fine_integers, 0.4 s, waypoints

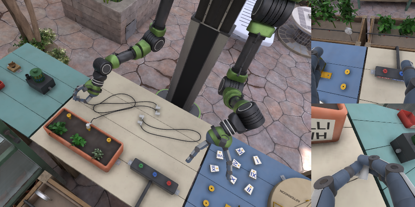R 622 -418 62, 58 -57 -58, -30 -81 51, 0, tips 0 -9 144, 12 -1 145, -12 15 147. L 676 303 302, 75 19 -63, 13 -98 -14, 126, tips 0 75 145, 12 -74 147, -12 -74 147. Base. Camera 1002 154 1006, -53 -18 -83, -51 85 14
62181,-41785,6197,23506,-1303,9048,0,0,-905,14440,1151,-50,14474,-1152,1504,14726,67565,30303,30212,-26820,-941,-12504,12610,0,7518,14543,1152,-7408,14653,-1151,-7409,14653,0,0,0

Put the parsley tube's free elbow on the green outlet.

62685,-35296,9864,19880,5258,9477,78,0,-373,14240,1151,-235,14394,-1152,703,14479,67585,30325,30178,-26855,-821,-12377,12610,0,7519,14542,1151,-7410,14652,-1152,-7410,14652,5,-18,-5
